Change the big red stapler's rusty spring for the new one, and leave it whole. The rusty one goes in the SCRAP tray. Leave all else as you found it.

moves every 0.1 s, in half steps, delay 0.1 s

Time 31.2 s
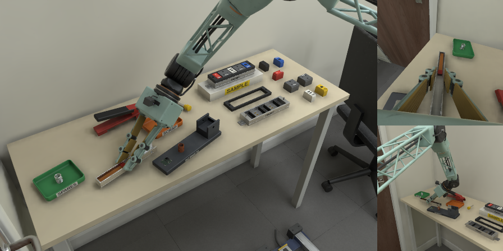C541 R450701436447565445428500569028e558555442

R500502500
hold
hold
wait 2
R500476500
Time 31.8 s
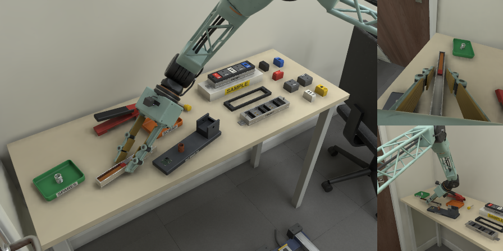C541 R450702436448565446428500569044e558555442

R503454501
R519446507502504499500
R538456514502508499500
R565466522500512500500
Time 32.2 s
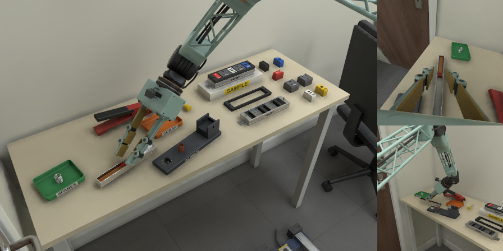C541 R453693437446566448430499571044e561548441

R586476530499514498500
R600486535499516496500
R601490534499518496500
R601494534499518496500
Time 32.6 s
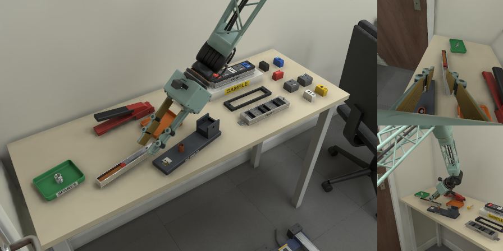C541 R472688444439566456440499580044e570532445

R600494535499516496500
R596494533499514496500
R586494530499514496500
R565498522499510496500
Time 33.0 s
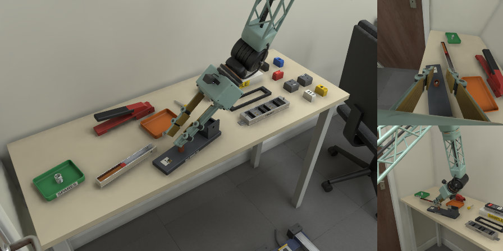C541 R494686451434567465452499588044e582521451

R543498515499506496500
R520500506
hold
hold
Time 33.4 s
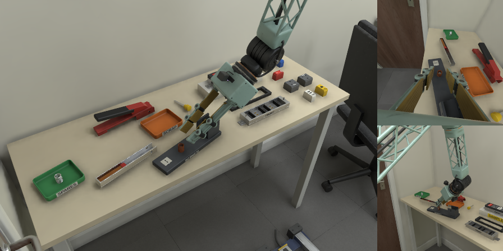C541 R502686454433567468457500590044e587517454

hold
hold
hold
hold
R491516497
